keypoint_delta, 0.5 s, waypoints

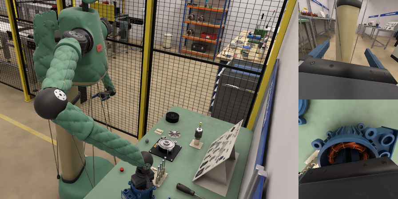R 32 988 837, 0 100 0, -82 0 -57, 16. L -403 1039 1884, -52 -3 -86, -85 10 51, 110. Base. Camera 1036, 3 47 88, 100 -7 0

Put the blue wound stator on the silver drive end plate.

R503452503532501522465500478 L501500499500499500500500500 B500500500
